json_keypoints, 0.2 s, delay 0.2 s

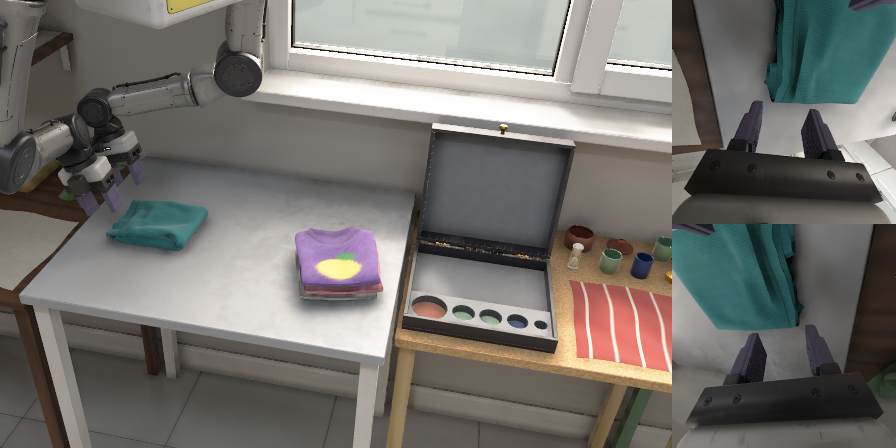R 303 -88 86, -30 -5 -95, 89 34 -30, 50. L 259 25 88, -26 -15 -95, -89 -34 30, 50. Base. Camera -790 835 895, 42 -72 -56, -85 -53 4
{"right": {"points": [338.8, -81.9, 200.0, 271.8, -99.9, 96.1, 334.3, -76.3, 75.2]}, "left": {"points": [290.4, 42.8, 202.1, 228.1, 12.9, 98.0, 290.2, 36.8, 77.2]}, "base": [0.0, 0.0, 0.000]}

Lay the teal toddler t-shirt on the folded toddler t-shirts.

{"right": {"points": [327.7, -86.0, 211.9, 266.8, -102.2, 104.0, 330.4, -78.3, 87.2]}, "left": {"points": [280.3, 39.5, 213.5, 223.6, 11.4, 105.8, 286.7, 35.6, 88.8]}, "base": [0.0, 0.0, -0.001]}
